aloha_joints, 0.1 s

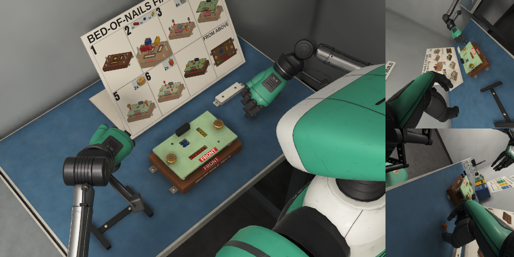R joints 0 54 -2 109 90 -69 -88, 424 -275 22, 38 5 -92, -5 100 4, 16, tips 15 25 124, 16 69 126, 6 43 74, -10 40 66, -22 39 60. L joints 59 69 -46 123 89 -59 -39, 463 163 218, 44 1 -90, -17 98 -7, 46, tips 15 -17 124, 24 -78 126, 6 -78 126, -10 -40 66, -22 -39 60. Torso joints 313. Camera -102 498 1156, 42 -43 -80, -73 -68 -1
[1.036, 1.197, -0.799, 2.145, 1.549, -1.025, -0.688, 0.48, 0.015, -0.017, 0.124, 0.024, -0.078, 0.126, 0.006, -0.078, 0.126, -0.010, -0.040, 0.066, -0.022, -0.039, 0.060, 0.006, 0.948, -0.027, 1.901, 1.568, -1.206, -1.538, 0.17, 0.015, 0.025, 0.124, 0.016, 0.069, 0.126, 0.006, 0.043, 0.074, -0.010, 0.040, 0.066, -0.022, 0.039, 0.060, 0.313]

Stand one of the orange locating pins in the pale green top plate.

[1.036, 1.197, -0.800, 2.145, 1.548, -1.025, -0.687, 0.48, 0.014, -0.016, 0.125, 0.024, -0.078, 0.126, 0.006, -0.078, 0.126, -0.010, -0.040, 0.065, -0.022, -0.039, 0.060, -0.150, 0.916, 0.091, 1.967, 1.572, -1.098, -1.686, 0.17, 0.015, 0.025, 0.124, 0.015, 0.068, 0.126, 0.006, 0.044, 0.074, -0.010, 0.040, 0.066, -0.021, 0.039, 0.060, 0.313]
